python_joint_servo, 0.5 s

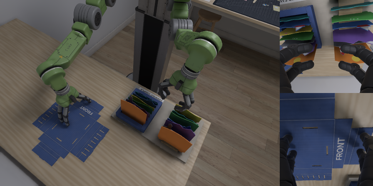R joints -15 32 38 18 156 103 -19, 626 -12 842, 0 15 -99, -100 -1 0, 126, tips 18 -74 147, 18 74 147, -18 74 147, -18 -74 147. L joints 33 -36 96 63 132 149 -6, 430 362 1008, 24 -8 -97, 16 99 -4, 47, tips 18 32 131, 18 -31 131, -18 -31 131, -18 32 131. Torso joints 718. Base. Camera 811 417 1574, -50 -26 -82, -54 84 6
right.servo_j([-0.263, 0.557, 0.664, 0.316, 2.726, 1.806, -0.325])
right.gripper.move(0.126)
right.move_thumb(0.018, -0.074, 0.147)
right.move_index(0.018, 0.074, 0.147)
right.move_middle(-0.018, 0.074, 0.147)
right.move_ring(-0.018, -0.074, 0.147)
left.servo_j([0.573, -0.631, 1.683, 1.095, 2.303, 2.594, -0.113])
left.gripper.move(0.047)
left.move_thumb(0.018, 0.032, 0.131)
left.move_index(0.018, -0.031, 0.131)
left.move_middle(-0.018, -0.031, 0.131)
left.move_ring(-0.018, 0.032, 0.131)
torso.move(0.718)
base.move(0.000, 0.000, 0.000)

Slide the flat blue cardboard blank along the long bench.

right.servo_j([-0.235, 0.513, 0.677, 0.336, 2.734, 1.794, -0.348])
left.servo_j([0.380, -0.629, 1.650, 1.164, 2.250, 2.613, 0.049])
left.move_thumb(0.018, 0.031, 0.131)
left.move_index(0.018, -0.032, 0.131)
left.move_middle(-0.018, -0.032, 0.131)
